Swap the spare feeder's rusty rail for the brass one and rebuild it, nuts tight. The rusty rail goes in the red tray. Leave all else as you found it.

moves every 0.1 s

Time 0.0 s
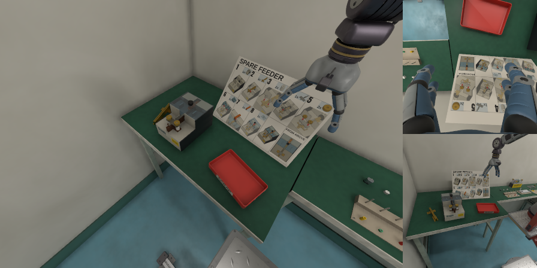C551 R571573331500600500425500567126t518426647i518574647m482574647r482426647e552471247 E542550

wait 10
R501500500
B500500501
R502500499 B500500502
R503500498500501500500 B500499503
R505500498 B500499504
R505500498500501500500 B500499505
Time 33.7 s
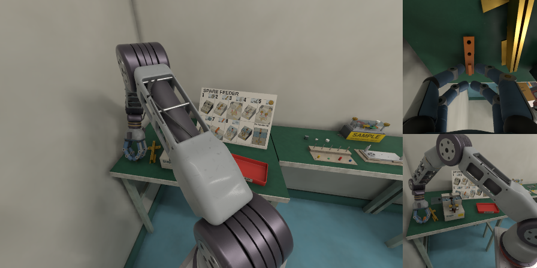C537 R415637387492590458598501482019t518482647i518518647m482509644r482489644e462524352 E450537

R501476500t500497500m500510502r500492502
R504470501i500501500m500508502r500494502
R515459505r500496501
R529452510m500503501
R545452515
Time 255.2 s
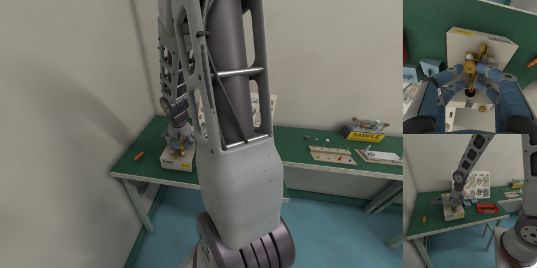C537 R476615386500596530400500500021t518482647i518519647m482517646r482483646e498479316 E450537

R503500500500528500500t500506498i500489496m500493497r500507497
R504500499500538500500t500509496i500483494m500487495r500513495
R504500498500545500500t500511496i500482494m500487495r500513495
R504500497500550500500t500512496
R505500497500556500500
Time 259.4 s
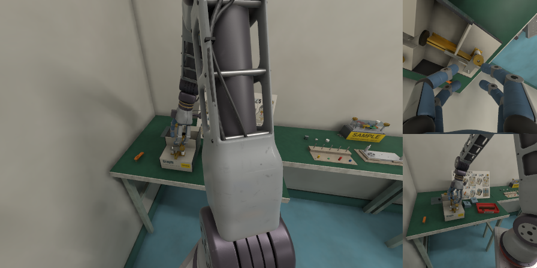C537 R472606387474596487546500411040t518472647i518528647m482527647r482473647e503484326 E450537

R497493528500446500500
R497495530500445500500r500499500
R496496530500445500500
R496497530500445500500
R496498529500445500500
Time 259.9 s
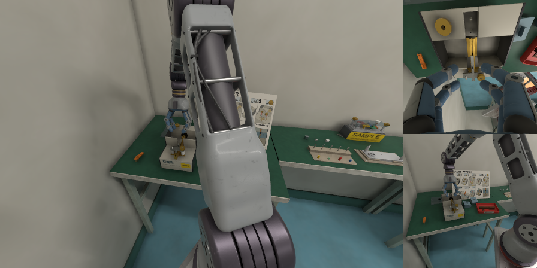C537 R471603402497596472599500488040t518472647i518528647m482528647r482472647e496495342 E450537

R496499529500445500500
R497500528500445500500
R497501526500444500500
R497502524500445500500
R497503521500447500500
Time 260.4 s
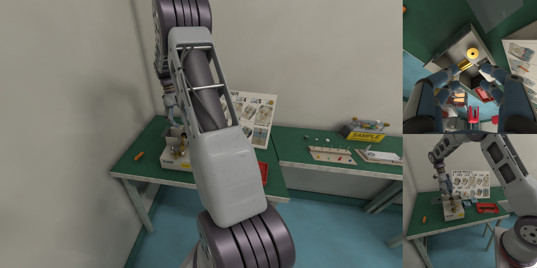C537 R470604416522596481565500576040t518472647i518528647m482528647r482472647e487503348 E450537

R498504517500452500500
R499504511501463500500
R500503505501476500500
R500501501500488500500
hold
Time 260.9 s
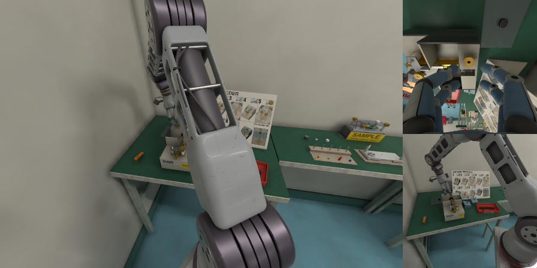C537 R470605421529596496513500599040t518472647i518528647m482528647r482472647e485503346 E450537

hold
hold
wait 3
R499506500500500501500t500504500i500496500m500496500r500504500
R499512499t500507500i500492500m500493500r500507500
R499514499t500510500i500490500m500490500r500510500
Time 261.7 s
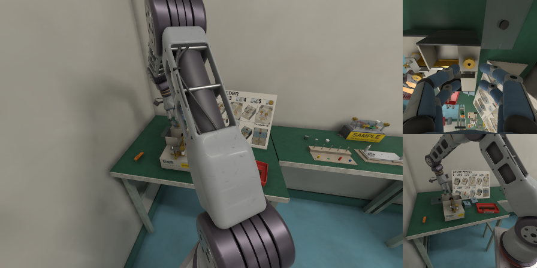C537 R470606421528596496513500599036t518474647i518527647m482526647r482474647e485503347 E450537

R499511499t500502500i500495500m500496500r500505500
R500506500t500505499i500493498m500493498r500507498
R500502500t500502500i500498500m500499500r500502500
Rt500505500i500496500m500496500r500504500
Rt500502499i500496499m500498499r500502499
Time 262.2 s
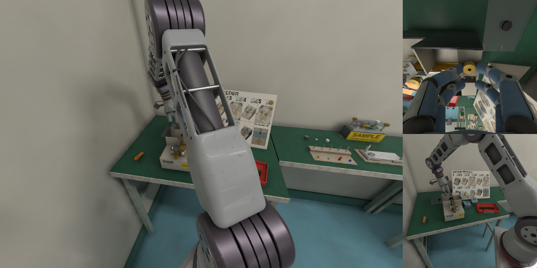C537 R470610421528596496513500599021t518482647i518518647m482518646r482483646e484504347 E450537

Rt500506497i500489496m500491497r500509497
Rt500510495i500483493m500487494r500513494
Rm500488495r500512495
Rt500510497i500486495m500494498r500506498
Rt500506499i500491498m500502502r500498502
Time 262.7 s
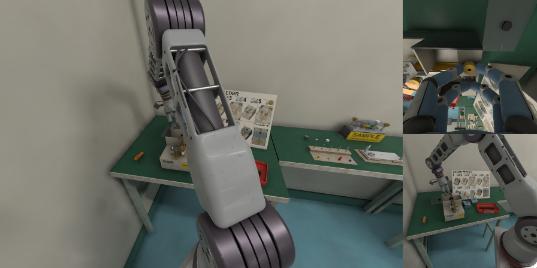C537 R470610421528596496513500599018t518483646i518517646m482507642r482494642e484504347 E450537

Rt500504499i500493498m500504502r500496502
hold
hold
R500494500500499500500t500505498
R500488498500496500500
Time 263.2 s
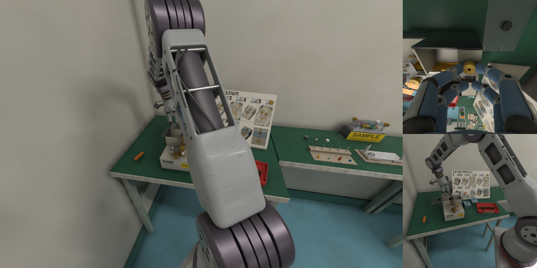C537 R470610421528596496513500599019t518482646i518517646m482510644r482490644e484504347 E450537

R499486494500485500500
R498490489500472500500
R496494483500460500500
R495496478500452500500t500506498i500492497m500499500r500501500
R495497475500448500500t500507498i500490496m500498499r500503499
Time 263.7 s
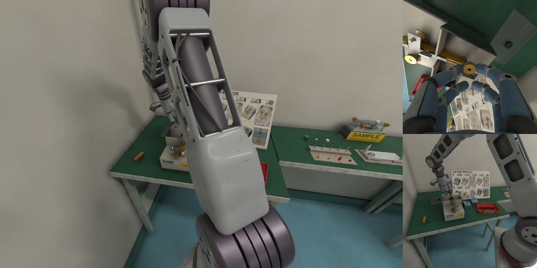C537 R468605415526596512460500592019t518482646i518517646m482510644r482490644e486494336 E450537

R495498474500447500500t500508498i500488496m500496499r500504499
R495500473499447500500t500509497i500487495m500495498r500505498
R495502473499447500500t500511496i500485494m500494498r500505498
R496503475500450501500t500512495i500484493m500494497r500506497
R496503477500453501500m500495498
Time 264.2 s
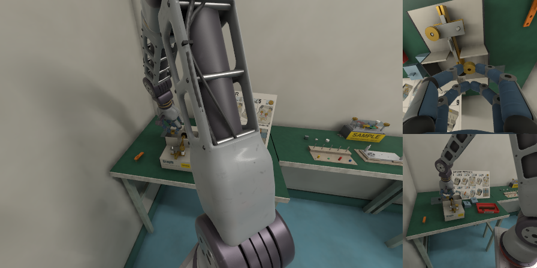C537 R465605402507596528403500523018t518483646i518516646m482506643r482494643e492483321 E450537

R496503480499457500500i500484494
R497503482499461500500t500511496
R497503484500464500500
R497503485500464500500
R497504485500464500500
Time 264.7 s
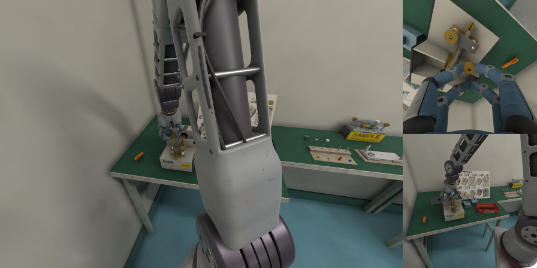C537 R462607393487596526410500456018t518483646i518517646m482506643r482494643e497480316 E450537

R497505486499464500500
R497505486500463500500
R497506488500461501500
R498506490500463501500
R499507495500472500500
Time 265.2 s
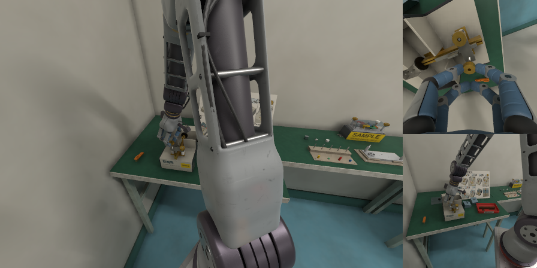C537 R461610386474596513455500411018t518483646i518517646m482506643r482494643e499480318 E450537

R500505497500483500500
R500503499t500510497i500486495m500497499r500503499
Rt500506498i500491497m500502501r500498501
Rt500505499i500493498m500504502r500496502
Rt500505498
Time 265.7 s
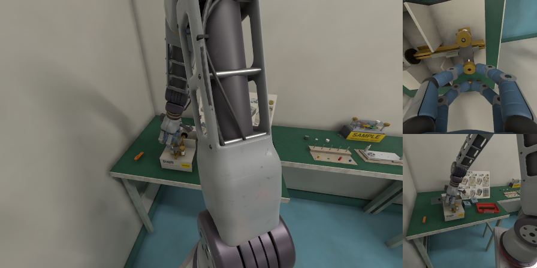C537 R460611385472596509469500405019t518482647i518517646m482508644r482492644e499481320 E450537

hold
Rm500501500r500499500
hold
hold
hold
R500501500502500502500
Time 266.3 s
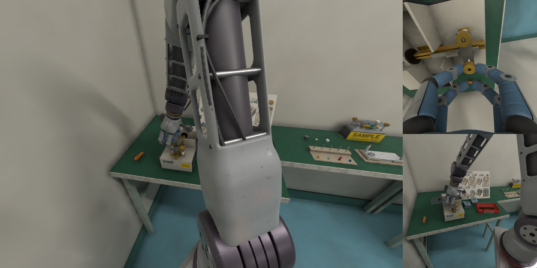C537 R460611385472596509469500405019t518482647i518517646m482510644r482490644e499481320 E450537

R501502500503500502500
R501504500
R500505500
R500505501
R500504500
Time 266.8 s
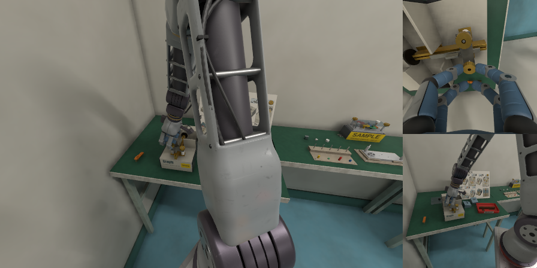C537 R461613385471595511469502405019t518482647i518517646m482510644r482490644e499482321 E450537

R500505500
R499504500
hold
Ri500492497m500499499r500501499
Rt500507498i500490497m500497499r500502499
Rt500508497i500488495m500496498r500504498
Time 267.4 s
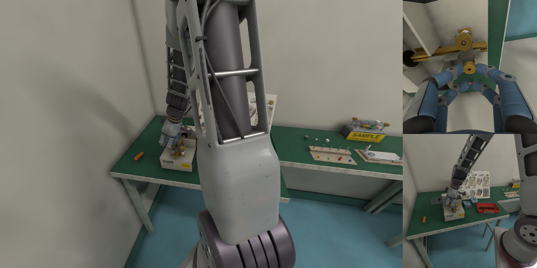C537 R460615385471595512469502405019t518482646i518517646m482509643r482491643e499482322 E450537

R500501500t500509497i500487495m500495498r500505498
Rt500510496i500485494m500495498r500505498
Rt500512496i500484494m500495498r500506498
Rm500495498
Rt500508497i500489496m500499500r500501500
Rt500506498i500491497m500502501r500498501
R500501501500505500500
R501501503498518499500t500505498i500493498m500503501r500497501
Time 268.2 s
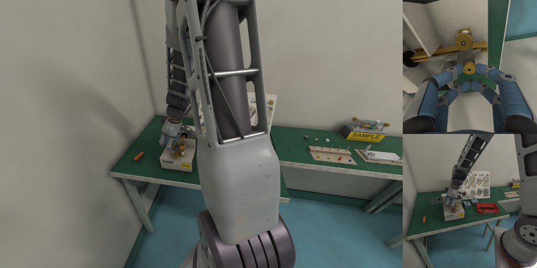C537 R461615385471595512468502405018t518482646i518517646m482508643r482493643e498482322 E450537

R501501504498529499500t500506498i500491497m500501500r500499500
R501501504499532499500t500507497i500489496m500499499r500501499
R502501503500531500500t500508497i500487495m500496498r500504498
R502501503500531500500t500509497i500485495m500495498r500505498
R503501502500531500500t500510496i500484494m500495498r500505498
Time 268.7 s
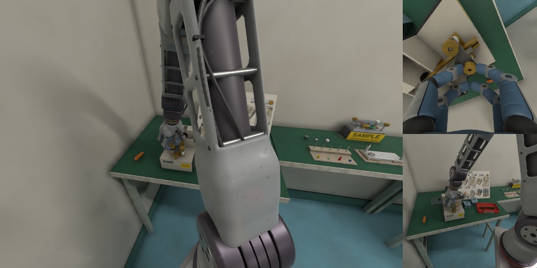C537 R462615387481596523424500435018t518483646i518517646m482507643r482493643e496481319 E450537

R502501502500530500500i500483494m500495498r500505498
R503501502500529500500
R503501502500528500500
R503501501500529500500
R503501501500532500500
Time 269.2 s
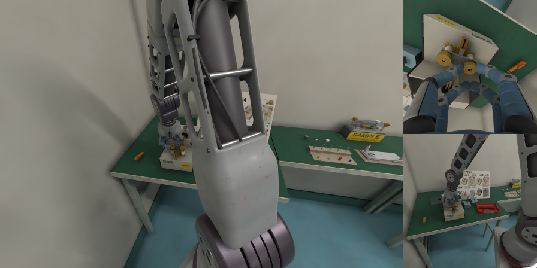C537 R463615388493596528403500476018t518483646i518517646m482507642r482494642e494481318 E450537

R503501500500534500500
R504501500500535500500
R505501499500542500500
R505501499500551500500
R505501497500556500500
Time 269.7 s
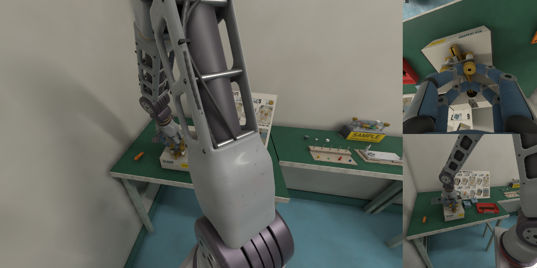C537 R466615388513596525413499549018t518483646i518517646m482507642r482494642e489483319 E450537

R505501496500558500500
R504501495500559500500
R503501495499560500500
R501501494499559500500
R500501494500559500500
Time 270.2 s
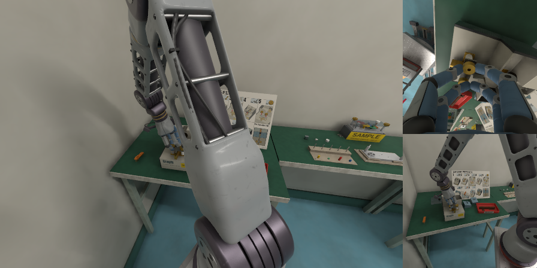C537 R468615384528596501497500600018t518482646i518516646m482507642r482494642e485488326 E450537

R499501494500559500500
R498501494499559500500
R496501495499559500500
R495500496500559500500
R495501497500559500500
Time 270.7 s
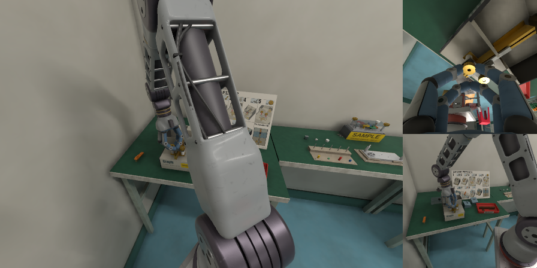C537 R466615381515596476584500554018t518482646i518516646m482507642r482494642e487491333 E450537

R494501498500559501500
R494501499499559501500
R494501500500559501500
R494501502500558500500
R494500503500558500500
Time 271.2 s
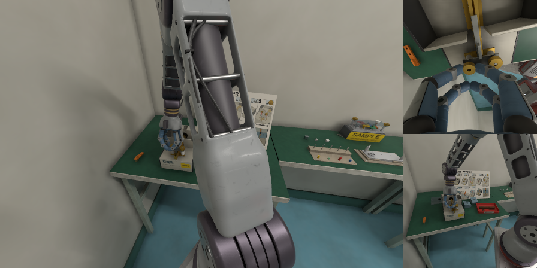C537 R463615381487596475589501455018t518482646i518516646m482507642r482494642e494489333 E450537

R495501504499558500500
R496500505500558501500
R497501505500552500500
R498500504500542500500
R499501503500526500500
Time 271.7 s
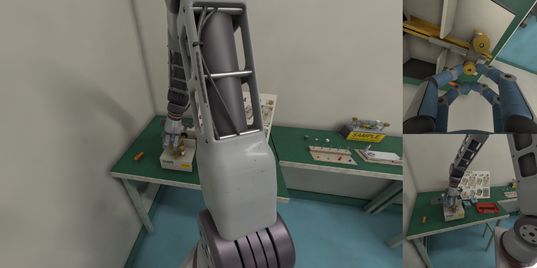C537 R460615383472596495516500401018t518483646i518517646m482507642r482494642e498485327 E450537

hold
R500501501500502500500t501508498i499488496m500499500r500501500
Ri499487495m500498500
Ri500488495m500498499r500502499
R500500500501497500500t500503499i500494498m500499499r500501499
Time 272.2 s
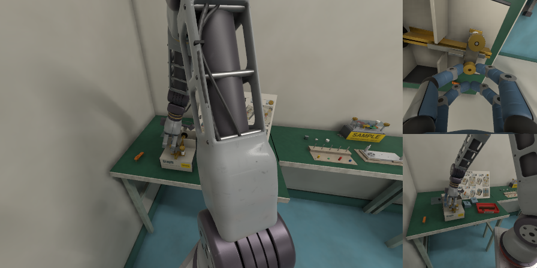C537 R460615384471596498506500400018t519483646i518517646m482507643r482493643e498484326 E450537

R500500499501492500500t499500499i500499500m500500499
R500499498500480500500t499499500i500499500r500499500
R501498497500467500500t500499500i500501500m500501500
R502497496500454500500t500499500m500501500r500499500
R503497495500444500500t500498499i500501499m500503500r500498500
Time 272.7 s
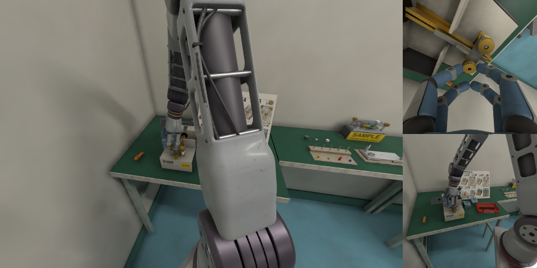C537 R461614382475596487548501412023t518481646i518519647m482508643r482492643e497486329 E450537

R504499496499439500500t500498499i500502499r500497500
R505500497500438500500t500499500i500501500r500498500
R506500498500439500500m500502501r500497501
R506499499500439500500i500501501m500507503r500492503
R506500501500438500500m500509503r500491503
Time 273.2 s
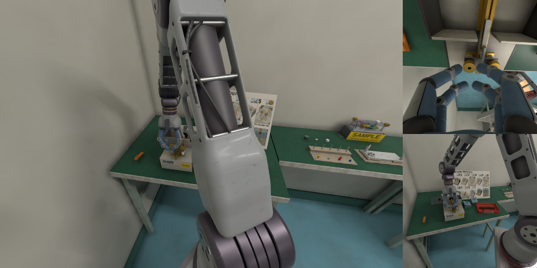C537 R464614380500596472600501501026t518479646i518521646m482512644r482488644e491490333 E450537

R506500502500438500500r500492502
R505500503500439499500m500505502
R505500505500439499500m500503501r500497501
R503500505500438500500t500499501
R503499505500438500500
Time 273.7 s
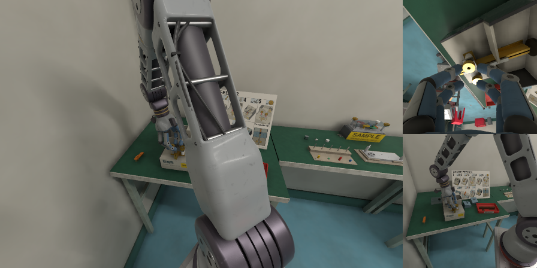C537 R468614383525596487545500590026t518479646i518521647m482521646r482479646e485490330 E450537

R501499505500439500500r500499500
R500500506500439500500
R498500506500439500500
R497500505500438500500
R496500504500439500500
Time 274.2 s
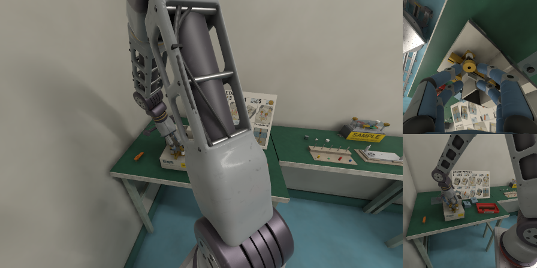C537 R467614386523596517441500581027t518478647i518521647m482521646r482479646e486485321 E450537

R495500504500441501500
R495499503500448501500
R496499502501456500500
R496500500501461500500
R497500500500464500500
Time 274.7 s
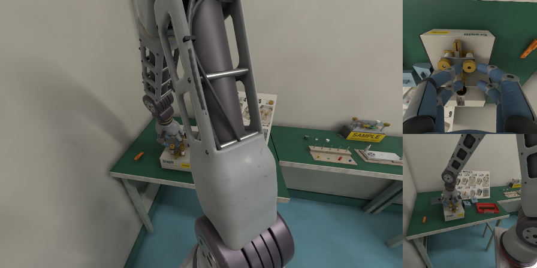C537 R464614388502596529400500506027t518478647i518521647m482521646r482479646e492481317 E450537

R497500500500467500500
R497500499500469500500
R497500499500470500500
R497499499500470500500
R498500499500470500500
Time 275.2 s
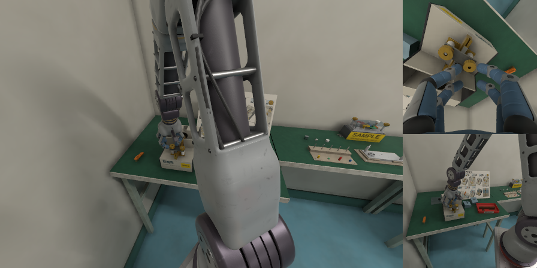C537 R462614388486596526412500453026t518479647i518521647m482521646r482479646e496481317 E450537

R498500498500470500500
R498500498500470500500
R497500497500469500500
R498503497500466500500
R498505497500467500500
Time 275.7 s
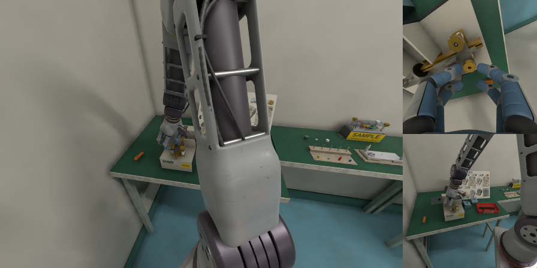C537 R461614386476596517444500417027t518478647i518521647m482521646r482479646e498481320 E450537

R499503499500479500500
R500500500500492500500
R500500500
hold
Rt500503500i500497500m500498500r500502500
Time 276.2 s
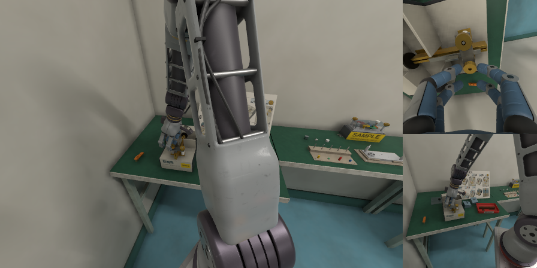C537 R461615386473596510466500406027t518478647i518521647m482521646r482479646e498482322 E450537

Rt500506500i500494500m500496500r500504500
R500500499500502501500m500496500r500504500
R500500500500503501500i500499499m500496500r500504500
R500500500500507500500t500504498i500495498m500497499r500503499
R501500501500517500500t500509497i500488496m500492497r500508497
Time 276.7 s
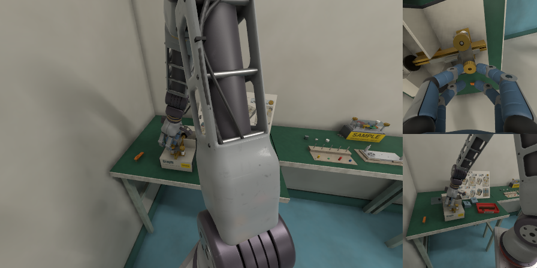C537 R461615386473595512461500408020t518482647i518519647m482516646r482483646e498482322 E450537

R502500502500528500500t500512495i500482493m500487494r500513494
R502500503500531500500t501513495m500488495r500512495
R502500502500530500500t501514495i500482493m500491497r500508497
R502500501500529500500m500495499
R502500501500529500500t500513495m500496499
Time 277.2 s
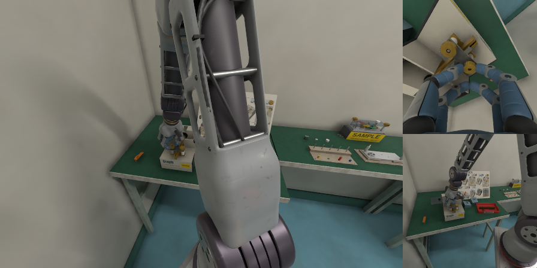C537 R462615387482595524419500442018t518483647i518517646m482506642r482493642e496481319 E450537

R502500501500528500500t500512495i500484494m500498499r500503499
R503500501500528500500t500511496i500486496m500499500r500501500
R503500501500528500500t500510496i500487496m500500499
R503500501499528500500i500488496m500501500r500500501
R503500500499530500500t500509497r500499501
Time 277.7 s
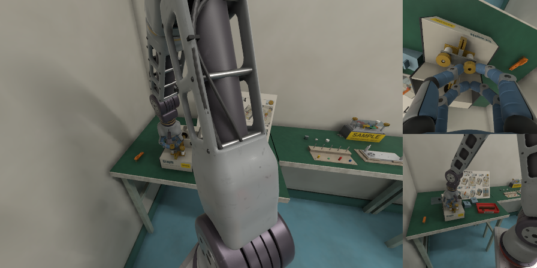C537 R464615388495596529401499487018t518483647i518517647m482507643r482492643e494481317 E450537

R503500500500534500500i500489496m500501501
R504500499500537499500m500501501r500499500
R504500499500541500500t500508497i500490497m500502501r500498500
R505500498500549500500i500491497
R505500497500557500500t501507497m500502500
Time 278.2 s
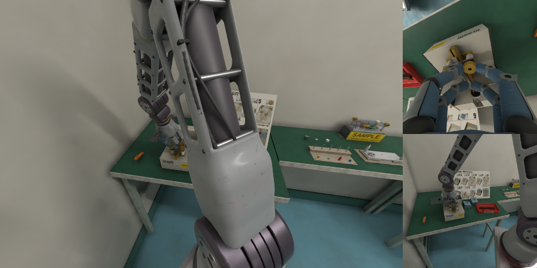C537 R466615387513596526413499549019t518483647i518518647m482509644r482491644e489483319 E450537

R504500496500562500500
R503500495500563500500t500508497i500488496m500499500r500501500
R502500494500563500500t500511496i500485495m500495499r500504499
R501500494500563500500t500512496i500484494m500494498r500506498
R499500494500563500500
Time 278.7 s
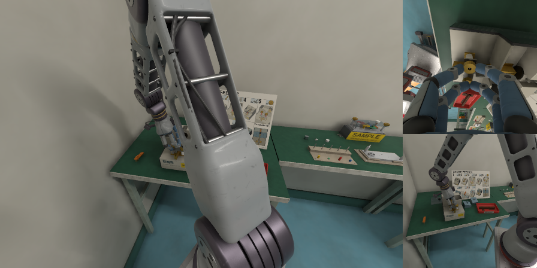C537 R468615383529596496515499599018t518483647i518517647m482507643r482493643e484488327 E450537

R498500494500562500500t500511496i500486495m500499499r500501499
R497500495500562500500t500509497i500488496m500501500r500499500
R496500496500562501500t500507497i500490497m500503501r500497501
R495500497500563501500i500491497m500504501r500496501
R494500498500563500500i500492497m500503501r500497501
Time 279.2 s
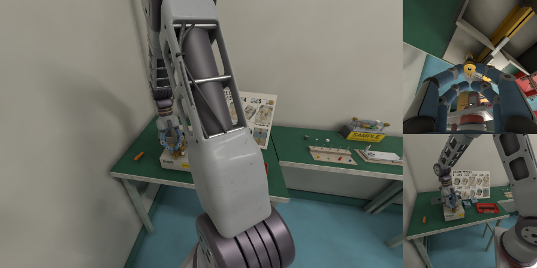C537 R465615380509596473595500531018t518483647i518517647m482510644r482490644e488491333 E450537

R494501499499562500500t500508497i500490497m500501500r500499500
R494500500500562501500t500511496i500486495m500495499r500505499
R494500502500563501500t501512495i500483493m500493497r500507497
R494500503500563500500t501513495i500483493m500493497r500507497
R496500505500562500500t500512496i500484494m500497499r500503499
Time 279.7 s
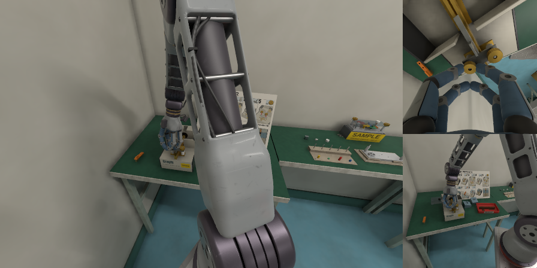C537 R461615381479596480570500429018t518484647i518517647m482506642r482493642e495488332 E450537

R497499505500560500500t500511496i500485495m500499500r500501500
R498500505500552500500t500510496i500486495
R499500504500541500500t500509497i500487496m500501500r500499500
R499500502500524500500t500508497i500488496
Ri500489497m500502501r500498501
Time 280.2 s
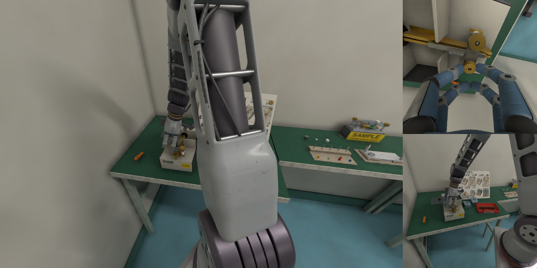C537 R460615384471596498507500400018t518483647i518518647m482508643r482492643e498484326 E450537

R500500500i500490497m500502501
hold
R500500500500499500500t500506498i500492497
R500500499500496500500t500502499i500497499m500499500
R500499499500490500500t500499500i500501500m500499500
R501497497500478500500m500500499
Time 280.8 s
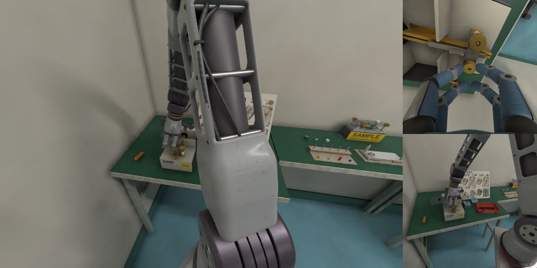C537 R460615384471596497513500401020t518482647i518518647m482508644r482491644e498484326 E450537

R501496496500465500500i500501500m500501500r500499500
R502497495500452500500t500499500i500501500m500502500r500498500
R503498496500443500500t500498500i500503500m500504501r500496500
R505499496500439500500t500496500i500504500m500505501r500496500
R505500497500439500500t500498499i500502499m500507501r500493501
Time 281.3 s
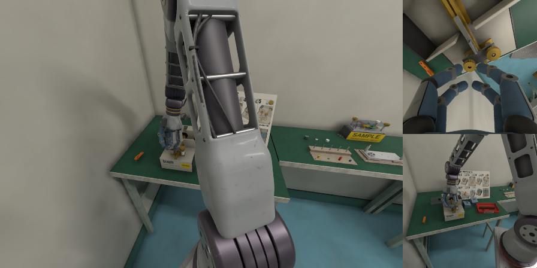C537 R462613381483596477583501444027t518479647i518522647m482512644r482488644e495488331 E450537

R506500498500439500500m500508502r500493502
R506500500500438500500r500494502
R506500501500438500500m500505501r500496501
R505501502500439499500m500503501r500497501
R505500503500439499500
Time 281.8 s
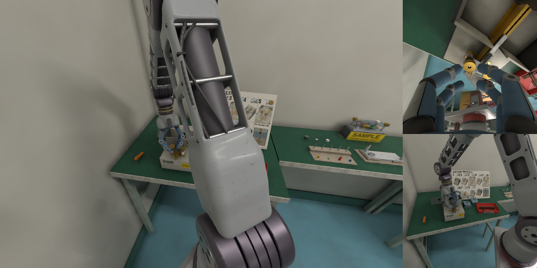C537 R466614381513596475588500548027t518478646i518522646m482520646r482480646e488491333 E450537

R504500504500438500500
R504499505500438500500
R503499506500439500500
R501500506500439500500
R499500506500439500500
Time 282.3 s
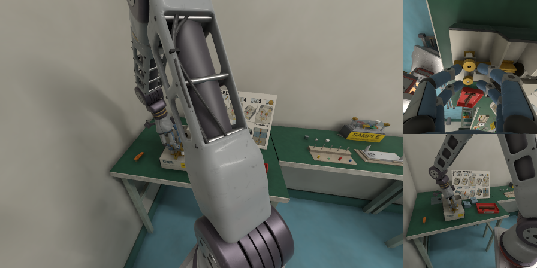C537 R468614384529596501498500600028t518478646i518522646m482521647r482479647e485488326 E450537

R498500505501438500500
R497500505501439500500
R496500504500440500500
R495500504500442500500
R496500502500449500500
